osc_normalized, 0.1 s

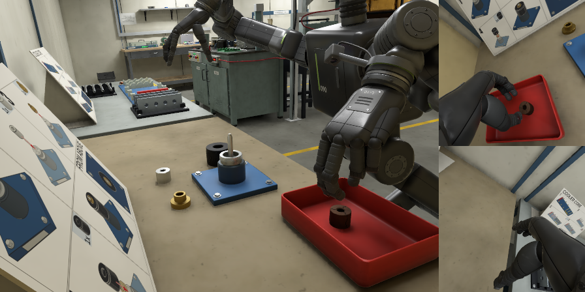R 469 -132 214, 0 0 -100, 100 0 0, 96, tips 15 -12 123, 21 106 124, 4 106 125, -13 107 122, -28 104 102. L 311 438 73, 0 0 -100, -89 -46 0, 32, tips 15 -23 124, 24 -70 125, 6 -68 125, -10 -42 56, -22 -42 51. Camera 545 820 295, -14 -93 -34, -98 17 -7

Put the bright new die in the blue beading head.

[0.000, 0.000, 0.000, 0.000, 0.000, 0.000, -1.00, 0.000, 0.000, 0.000, 0.000, 0.000, 0.000, 0.000, 0.000, 0.000, 0.000, 0.000, 0.000, 0.000, 0.000, 0.000, 0.023, -0.021, 0.119, -0.001, -0.002, -0.053, 0.07, 0.000, 0.000, 0.000, 0.000, 0.000, 0.000, 0.000, 0.000, 0.000, 0.000, -0.002, 0.010, -0.001, 0.002, 0.008]
